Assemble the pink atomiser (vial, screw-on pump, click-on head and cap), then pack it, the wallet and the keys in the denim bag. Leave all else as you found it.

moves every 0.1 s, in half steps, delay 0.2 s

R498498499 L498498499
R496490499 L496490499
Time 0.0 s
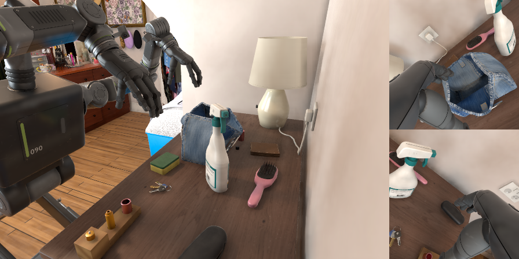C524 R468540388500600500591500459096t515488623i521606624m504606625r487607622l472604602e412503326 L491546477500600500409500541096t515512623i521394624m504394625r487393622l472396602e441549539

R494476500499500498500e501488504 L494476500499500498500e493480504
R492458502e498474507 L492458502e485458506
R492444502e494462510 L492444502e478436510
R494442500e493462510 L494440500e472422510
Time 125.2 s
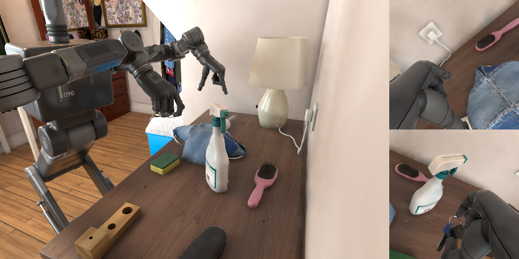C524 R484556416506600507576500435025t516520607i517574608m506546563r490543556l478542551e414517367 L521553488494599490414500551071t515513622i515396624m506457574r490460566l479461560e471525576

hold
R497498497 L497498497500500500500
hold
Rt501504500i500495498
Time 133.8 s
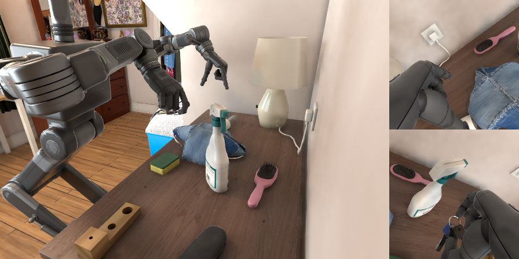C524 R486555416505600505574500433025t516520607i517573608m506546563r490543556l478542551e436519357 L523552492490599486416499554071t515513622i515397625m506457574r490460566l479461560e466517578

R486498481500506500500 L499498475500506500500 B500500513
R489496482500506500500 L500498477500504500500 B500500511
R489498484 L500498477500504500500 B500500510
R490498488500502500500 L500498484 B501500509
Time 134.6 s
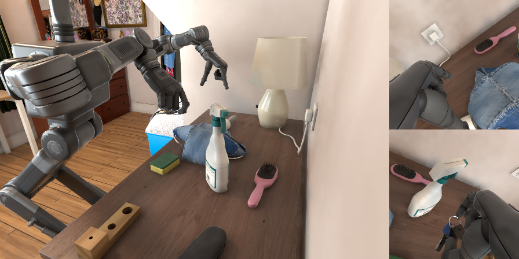C524 R486555416505600506574500433025t516520607i517573608m506546563r490543556l478542551e439519357 L523552492490599486415499553071t515513622i515396624m506457574r490460566l479461560e464517577

L498496499
hold
hold
hold
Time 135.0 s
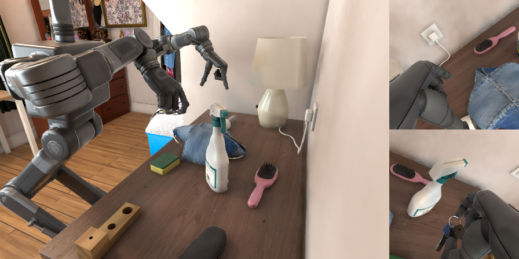C524 R486555416505600505574500433025t516520607i517573608m506546563r490543556l478542551e439519357 L523552492490599486415499553072t515513622i515396624m506457574r490460566l479461560e464517577

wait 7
L485506500503514495500
L473514499504530493500
L466518499504536493500
L468518498504536493500
L469516500506536490500
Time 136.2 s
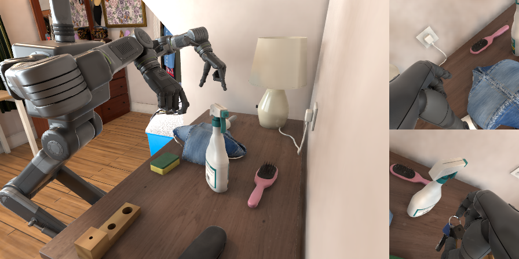C524 R486555416505600505574500433025t516520607i517573608m506546563r490543556l478542551e439519357 L519554492492599489423501564072t515513622i515396624m506457574r490460566l479461560e463519579

L469518500506536490500
L467518501506536492500
L468518498506534492500
L469518500504534493500
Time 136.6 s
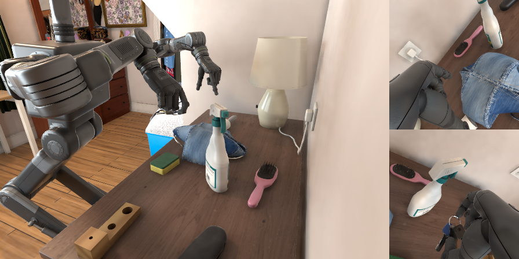C524 R486555416505600505574500433025t516520607i517573608m506546563r490543556l478542551e439519357 L513559492497600495446502584072t515513622i515396624m506457574r490460566l479461560e462522581

L467518501504536493500e495508505
L467518501506536492500e495504505
L468516498506536490500e495506505
L466518499504536491500e497508503
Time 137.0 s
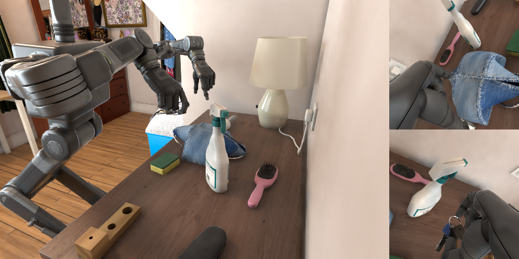C524 R486555416505600505574500433025t516520607i517573608m506546563r490543556l478542551e440519357 L506563492503600499469501595072t515513622i515396624m506457574r490460566l479461560e461524582

L467518501504536493500
L469518500506534492500
L469518500506534492500
L469518500506536492500
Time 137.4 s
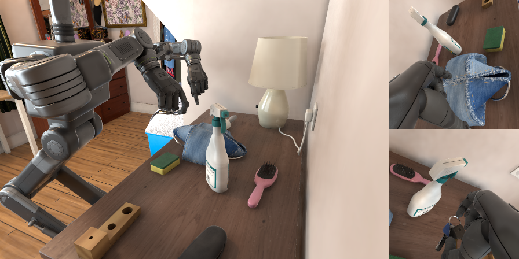C524 R486555416505600505574500433025t516520607i517573608m506546563r490543556l478542551e439519357 L501567492508600501492500600072t515513622i515396624m506457574r490460566l479461560e460526583

L471518502506536492500
L473518499506536492500
L477520498504534493500
L477528498502530493500
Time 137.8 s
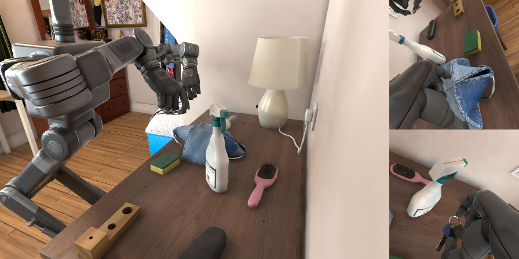C524 R486555416505600505574500433025t516520607i517573608m506546563r490543556l478542551e439519357 L495572493516599503521494598072t515513622i515396624m506457574r490460566l479461560e460528583

L474540497502524493500
L478552494500518494500
L485554492498516494500e501518498
L494534493
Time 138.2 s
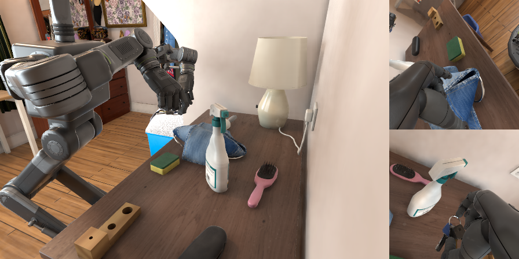C524 R486555416505600505574500433025t516520607i517573608m506546563r490543556l478542551e439519357 L491578492521598501537491592072t515513622i515396624m506457574r490460566l479461560e460532582

L497512497
hold
hold
hold
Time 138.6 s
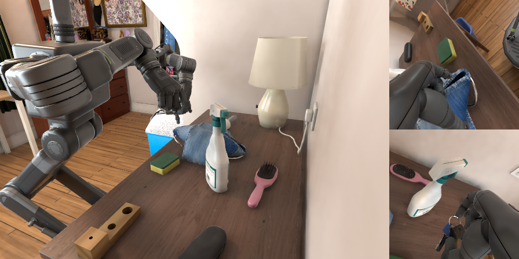C524 R486555416505600505574500433025t516520607i517573608m506546563r490543556l478542551e440519357 L490585491523597499542491590072t515513622i515396624m506457574r490460566l479461560e461533582

hold
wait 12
L495510504
L492522508
L494526508
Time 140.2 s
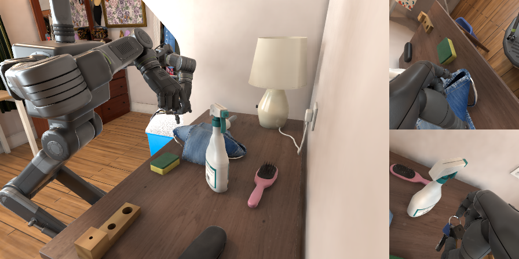C524 R486555416505600505574500433025t516520607i517573608m506546563r490543556l478542551e440519357 L490586491523597499542491590072t515513622i515396624m506457574r490460566l479461560e460533582

L501524502
L503524497
L505522496
L511518495501500498500
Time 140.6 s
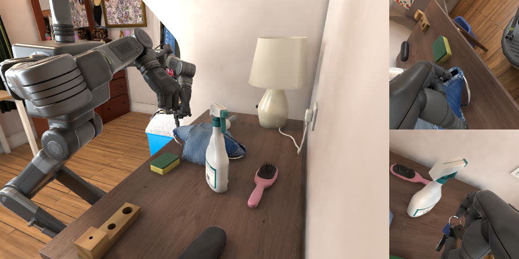C524 R486555416505600505574500433025t516520607i517573608m506546563r490543556l478542551e440519357 L489592492522597499542491590072t515513622i515396624m506457574r490460566l479461560e460536582

L514516492503500497500
L516510491505500496500
L518504491507500496500
L512500492
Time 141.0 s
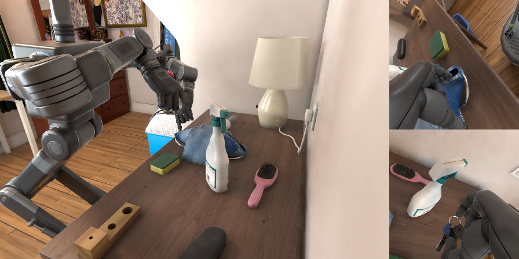C524 R486555416505600505574500433025t516520607i517573608m506546563r490543556l478542551e440519357 L493595491524597501542489590072t515513622i515396624m506457574r490460566l479461560e462537580

L503498497
L498498501502500499500
hold
hold
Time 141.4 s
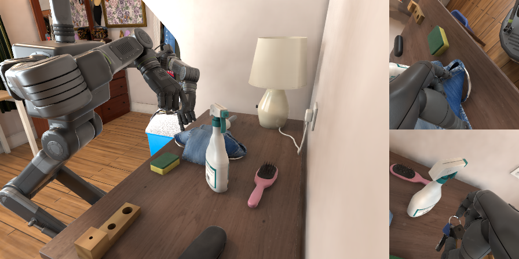C524 R486555416505600505574500433025t516520607i517573608m506546563r490543556l478542551e440519357 L494596490525597504542486590072t515513622i515396624m506457574r490460566l479461560e463537578

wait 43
L497472505496498501500
L498446509494494502500t500493502i500503501
L515436494493488504500t500487502i500508501e502474501
L532444472493484506500t500485502i500512501
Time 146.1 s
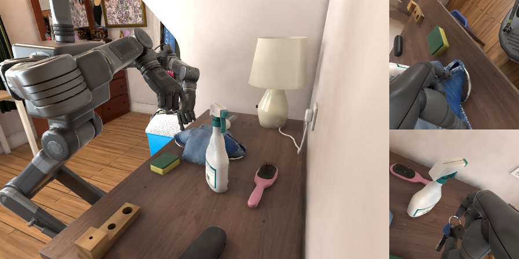C524 R486555416505600506574500433025t516520607i517573608m506546563r490543556l478542551e440519357 L494592491524597502541487590071t515513622i515396624m506457574r490460566l479461560e462535580

L549454453493484506500i500510500
L557464443495482505500t500494500
L560472440495482504500i500506499
L561478442495482504500t500512498i500510500
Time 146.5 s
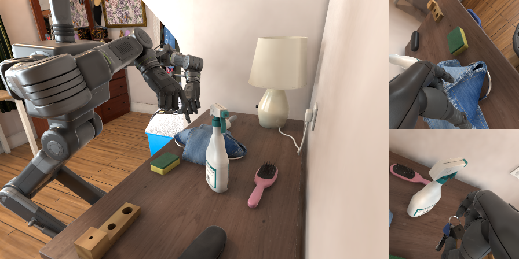C524 R486555416505600505574500433025t516520607i517573608m506546563r490543556l478542551e440519357 L502581484520598500531493595048t515496627i515410626m506457574r490460566l479461560e468532572

L564484441495480504500t500513499i500511500e534492437
L566492440496478501500i500511500
L566498440498480501500t500496500i500500499
L564504441498480501500t500485501i500504499m500500498r500500498l500500498
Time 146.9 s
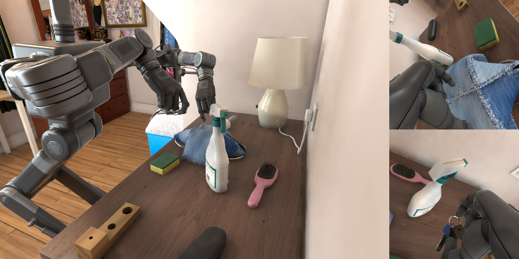C524 R486555416505600505574500433025t516520607i517573608m506546563r490543556l478542551e440519357 L516578472517599500517498598053t515507625i515420626m506457574r490460566l479461560e476531559

L567506442496480501500t500496500i500504500m500500501r500500501l500500499
L564510445498480501500t500496499i500504500m500500501r500500501l500501500
L560520448498482501500t500494499i500503500l500500501e513504422
L554528454498484499500t500490499i500501500
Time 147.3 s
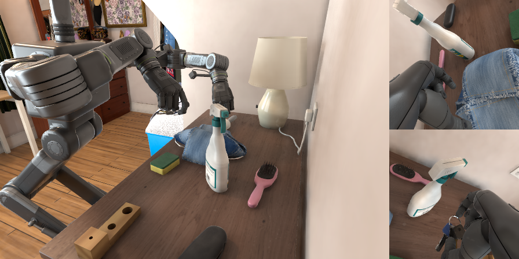C524 R486555416505600505574500433025t516520607i517573608m506546563r490543556l478542551e440519357 L532579458514599501501499600043t515499625i515426625m506457574r490460566l479461559e481532543

L542540465499488498500t500489500
L534550474499490498500t500488500
L530554481499492498500t500496500i500504500r500500499
L525552485499492498500t500491499i501512498m500500497r500500497l500500498
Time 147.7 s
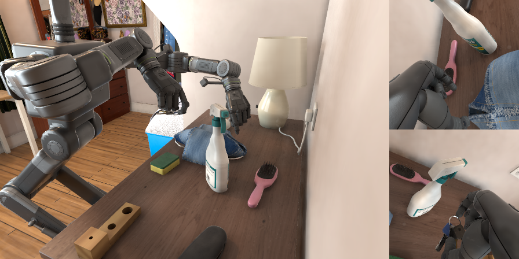C524 R486555416505600506574500433025t516520607i517573608m506546563r490543556l478542551e439519357 L541586450514599501492500600032t515488624i515426625m506457574r490460566l478461560e482536528

L512534490t500498500i499500500m500499500r500500499l501500500
L503510497t500496500m500500501r500500501
Li499493501m500500502
hold
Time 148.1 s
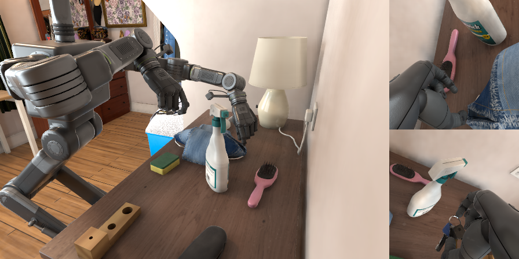C524 R486555416505600506574500433025t516520607i517573608m506546563r490543556l478542551e439519357 L546595447514599502488500599022t515481624i515432625m506456573r490460565l479461559e482540522

hold
hold
L499498502
L499498504
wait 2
